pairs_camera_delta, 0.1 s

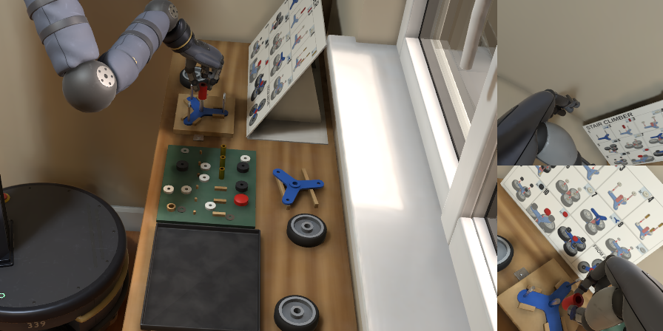R -104 -185 1742, -8 77 63, 95 -13 27, 6, tips 15 31 125, 16 60 126, 7 45 62, -10 43 56, -22 42 51. L 62 -646 1607, -8 77 63, -97 9 -24, 96, tips 15 12 123, 21 -106 124, 4 -106 125, -13 -107 122, -28 -104 102. Camera 1815, 8 -78 -63

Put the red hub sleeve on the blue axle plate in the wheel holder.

R: position x=-1 y=-5 z=+9 rotation rx=+0.5 ry=-1.5 rz=-1.2 grip=-6 thumb thumb_x=+1 thumb_y=+15 thumb_z=-5 index index_x=+2 index_y=-15 index_z=-5 middle middle_x=+0 middle_y=+0 middle_z=+0 ring ring_x=+0 ring_y=+0 ring_z=+0 little little_x=+1 little_y=+0 little_z=+1 | L: position x=+0 y=+0 z=+0
